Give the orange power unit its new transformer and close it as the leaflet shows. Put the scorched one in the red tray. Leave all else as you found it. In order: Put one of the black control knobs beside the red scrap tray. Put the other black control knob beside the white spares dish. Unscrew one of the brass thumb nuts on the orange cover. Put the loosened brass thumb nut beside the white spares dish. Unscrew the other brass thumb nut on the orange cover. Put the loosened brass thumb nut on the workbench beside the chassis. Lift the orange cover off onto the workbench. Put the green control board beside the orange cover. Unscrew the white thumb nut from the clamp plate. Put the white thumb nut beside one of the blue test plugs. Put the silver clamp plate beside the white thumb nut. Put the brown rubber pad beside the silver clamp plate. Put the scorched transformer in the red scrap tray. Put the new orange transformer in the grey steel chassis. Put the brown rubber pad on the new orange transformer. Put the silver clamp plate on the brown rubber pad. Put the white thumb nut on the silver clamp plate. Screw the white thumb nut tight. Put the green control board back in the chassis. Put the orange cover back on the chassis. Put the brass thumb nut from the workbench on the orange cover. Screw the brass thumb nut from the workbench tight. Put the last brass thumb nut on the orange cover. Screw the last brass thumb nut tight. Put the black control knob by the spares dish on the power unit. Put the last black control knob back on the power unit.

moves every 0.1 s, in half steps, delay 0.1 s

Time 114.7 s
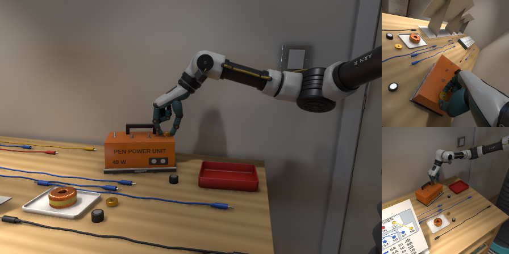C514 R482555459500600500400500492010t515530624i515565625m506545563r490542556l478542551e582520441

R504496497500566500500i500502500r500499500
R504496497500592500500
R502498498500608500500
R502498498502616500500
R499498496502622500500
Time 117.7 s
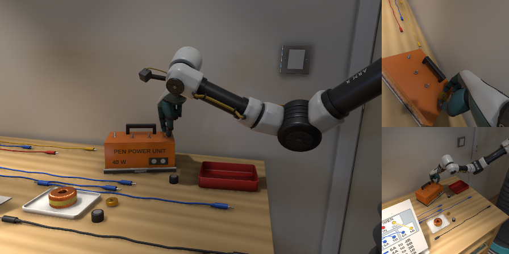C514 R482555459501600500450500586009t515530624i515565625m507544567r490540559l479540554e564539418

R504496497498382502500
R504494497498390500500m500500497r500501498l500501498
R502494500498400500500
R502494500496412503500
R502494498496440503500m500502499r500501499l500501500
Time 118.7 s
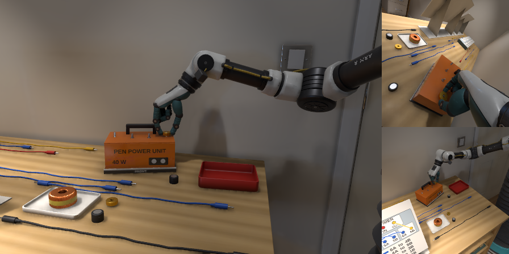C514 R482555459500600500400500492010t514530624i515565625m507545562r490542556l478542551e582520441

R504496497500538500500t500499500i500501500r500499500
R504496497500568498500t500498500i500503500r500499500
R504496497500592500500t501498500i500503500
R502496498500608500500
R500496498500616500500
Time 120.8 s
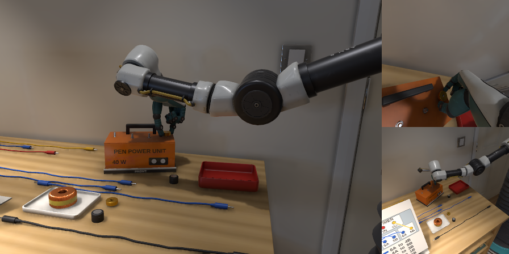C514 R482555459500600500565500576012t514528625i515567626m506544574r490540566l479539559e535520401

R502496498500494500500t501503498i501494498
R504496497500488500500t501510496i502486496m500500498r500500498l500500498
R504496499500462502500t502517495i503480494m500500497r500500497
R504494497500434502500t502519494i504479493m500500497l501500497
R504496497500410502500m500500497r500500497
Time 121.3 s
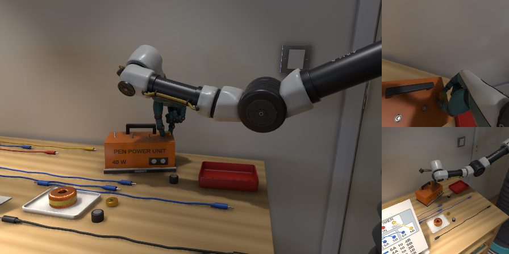C514 R482555459500600500551500586010t515530624i515565626m506544572r491540563l479539558e538524402

R502496498500396500500m500500497l501501497
R502496498502386500500m500500497r499500497
R502496498502384500500m500500497r499500497l500500498
R502494498500382502500i502481494m500500497l500500498
R502494498498382500500m500500497r500501497l500500498
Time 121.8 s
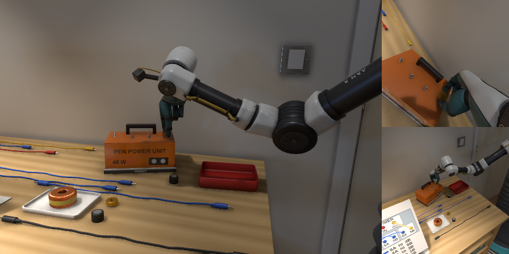C514 R482555459500600501464500593009t514530624i517565626m507544567r490540559l479540554e560539414

R502496498498382500500
R504496497498384500500m500501497l500501499
R504496497498392502500
R504496497498402502500t503518494i502480493r500501499l500501499
R502494498498416502500
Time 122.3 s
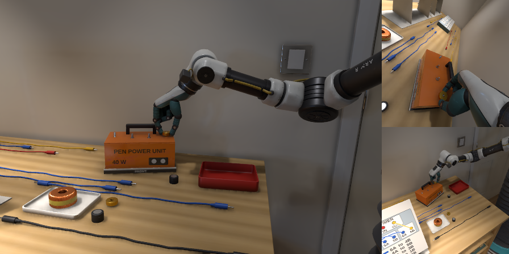C514 R482555459500600501403500525010t514531624i516565626m507545563r490541557l478541552e582526437

R502494498498446500500
R502494498498476500500
hold
hold
R504496497498502500500
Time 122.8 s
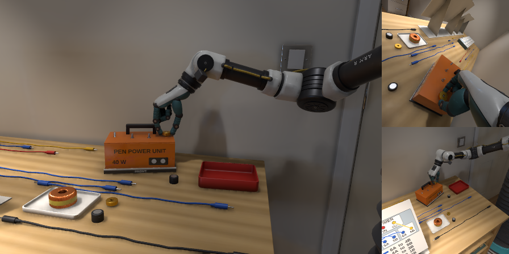C514 R482555459500600501400500492010t514530624i515565626m507545563r490542556l478541551e582520441

hold
hold
R504496497498504498500t502509498i502490498
R504496497498512498500t501500500i500499500
R504496497500538500500t500498500i500502500
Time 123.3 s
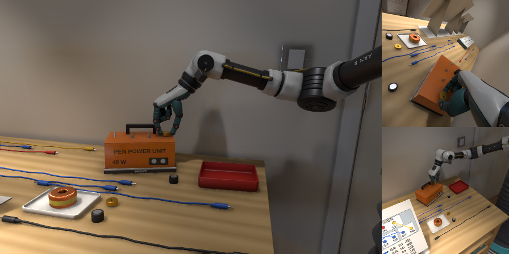C514 R482555459500600500400500493010t514530624i515566626m507545563r490542556l478541551e583520441

R504496497500566500500t501496500i500503500
R504496499500592500500
R502498500500608500500t500498500
R500498500500616500500i500500499
R500498498500620500500
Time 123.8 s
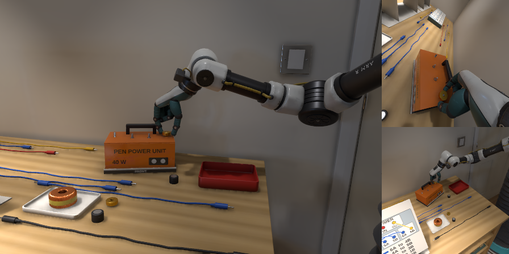C514 R482555459499600500416500554016t514526624i515570626m507545563r490542556l478541551e581528436

R500496498500620498500
R499496496500618498500m500499505r500499502l501498502
R501496496502618498500t501500500i500499500m500498507r500499506l501498505
R501498496502618498500m500498507r500499505l500500504
R502496498501610496500t501499500m500500506l500500503
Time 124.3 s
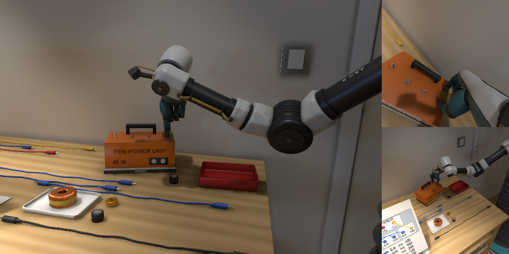C514 R482555459499600499499501600015t515526624i515569625m507543568r490541560l479539555e556538412

R502496498499598496500r500500502l500500502
R502494498500586498500m500500502r500500502
R503494495502556500500m500500502r500500502l500500502
R503494495502526500500r500500502
Rr500500502l500500502
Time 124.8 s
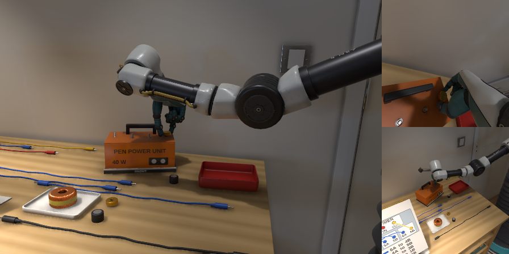C514 R482555459500600500562500578016t515525624i515569625m507543573r490541564l478539558e537522402

Rr500500502
hold
R502496498500498500500t500510500i501490500
R502496498500496500500t500503500i500497500l501500500
R502496500500494500500t500509498i501491498m500501498r500500498l501500498
R502498498500494500500t501514495i502485494m500500497r500500497
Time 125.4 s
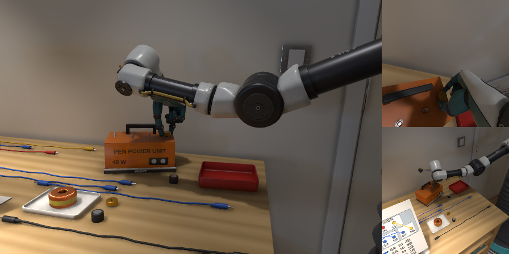C514 R482555459500600500562500578011t515529625i515566626m507543574r490541566l478539559e536522401

R502496498500480500500t502516495i503483494m500500497l501500497
R502496498500454500500t501517495i503482495m500500497r500500497
R502496500500426500500i503482495m500500497r500500497l500500498
R504496499500404500500m500500497l500500498
R504496499500394500500t502517495i503482494m500500497r500500497l500500498
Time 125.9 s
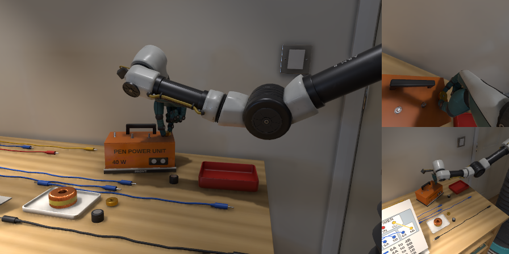C514 R482555459500600500538500593009t515530624i515565625m507544569r490540562l479539556e543530404

R504496497500386500500
R502496498500386500500m500500497r500501497l500501498
R502496498500384502500
R502496500498384502500m500500497l500501498
R504496497498384500500m500501498r499501499
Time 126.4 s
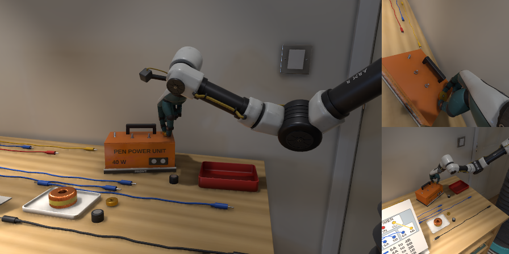C514 R482555460500600501449500586010t515529624i515564625m507544565r491541558l479540553e567539420

R504496497498388500500
R504496497498396500500
R504496499496406501500r500501499l500501499
R502496500496428503500
R502496498498460502500
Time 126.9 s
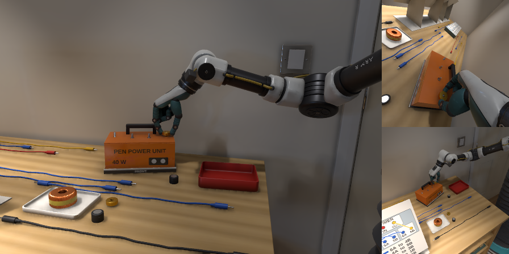C514 R482555459501600501401501513009t515531624i515566625m507545563r490542557l478541551e583522440

hold
hold
R502496500498502500500
hold
Rt502513496i502486496
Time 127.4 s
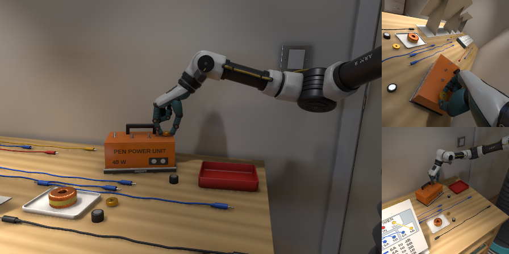C514 R482555460500600501400500495010t515530624i515565625m507545563r490543556l478542551e583520441

R504496497500504500500t501504499i501495499
R504496497500510500500t500499500i500501500
R504496497500536500500t500497500i500503500
R504496497500566500500t500498500
R502498498500590500500
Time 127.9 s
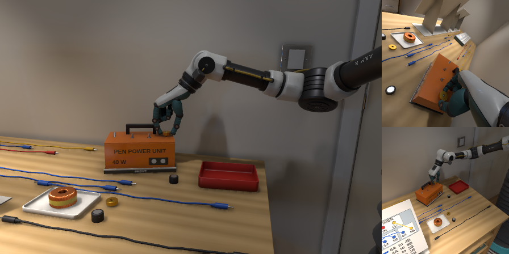C514 R482555460500600500400500504013t514529624i515568625m507545563r490543556l478542551e584521441

R502498498500604500500
R500496498500612500500
R499496496502616500500
R499496496502616498500t500498500i500499500m500499503r500499502l500499502
R499496494500616498500m500499505r500500503l500498504
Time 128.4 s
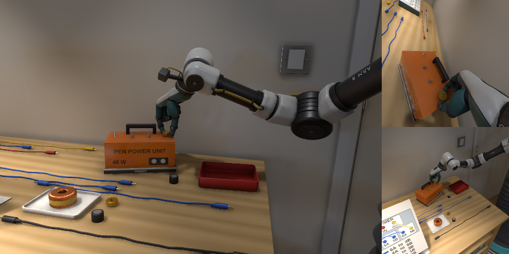C514 R482555460499600499437500578014t514527624i515569625m507545563r490543556l478542551e572536426

R499496494500614498500r500500503
R501496496502614498500m500500504r500500502l501499503
R501496496501606496500m499500504r500500502l501499504
R502494498502598498500m499500505
R502494498500580498500r500500502l500500503
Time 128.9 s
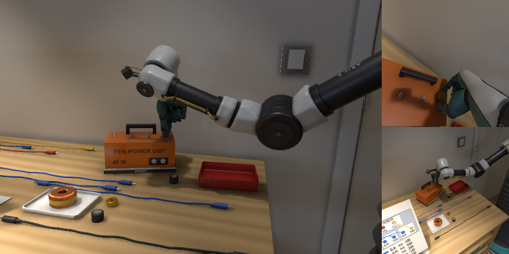C514 R482555460499600500527501596015t514526624i515568625m507543570r490542560l479539556e546533405

R501494496500548498500r500500502
Rm500500502
R504496497r500500502l501500501
hold
hold
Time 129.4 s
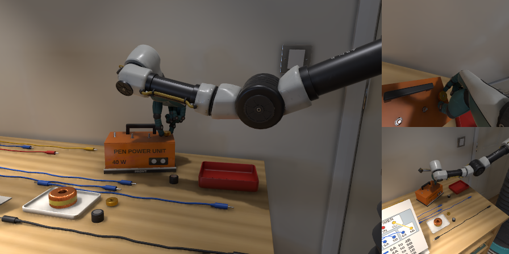C514 R482555459500600500560500580015t514526624i515568625m506543574r490542563l479539559e537522402

Rr500499501
Rt501507500i500495500r500498502
R502496498500498500500t501509500
R502496498500496500500t500504500i500495500
R502496498500494500500t501503499i501494498m500501500
R504498497500484502500t501510497i502487496m500500497r500500498l500500498
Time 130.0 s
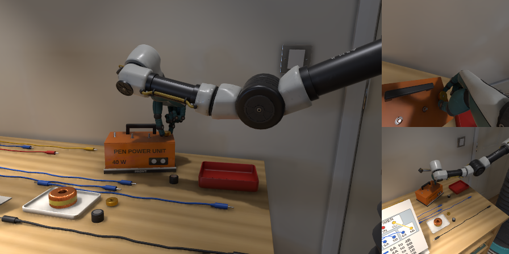C514 R481555459500600500559500581011t515529625i515567626m506543574r490540566l479539559e537523402

R502498498500456502500t502517494i503481493r500500497
R502496498500428500500m500500497r500500497l501500497
R504496497500406500500t502517494i503481494m500500497r500500497
R504496497500396500500t501517495m500500497r500500497l501501497
R504496497500390502500m500500497r500500497
